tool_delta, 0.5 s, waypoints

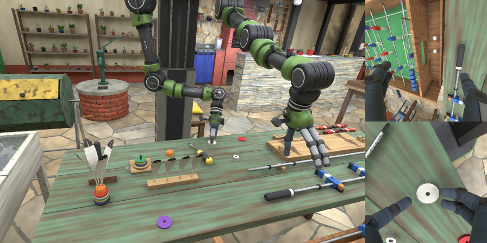R 190 551 965, 0 100 0, 23 0 97, 48, tips 0 -33 130, 12 32 132, -12 32 131. L 373 334 517, 19 91 -38, -10 40 91, 126, tips 0 75 145, 12 -74 147, -12 -74 147. Base. Camera 571, 2 42 91, 100 -6 0

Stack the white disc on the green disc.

R500502517t500500500i500500500m500500500 L500500500500500500500 B500500500
